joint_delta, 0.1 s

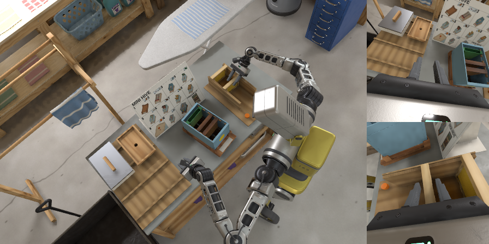R joints 35 53 -30 76 -74 75 -73, 507 -287 913, 21 73 -64, 96 -28 0, 39. L joints 73 96 -67 134 -113 51 38, 436 330 1085, 76 -13 -64, -17 -99 0, 30. Torso joints 435. Base. Camera 2 574 2486, 35 -28 -89, -83 -53 -16

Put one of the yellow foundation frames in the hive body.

R500502499504496498502461
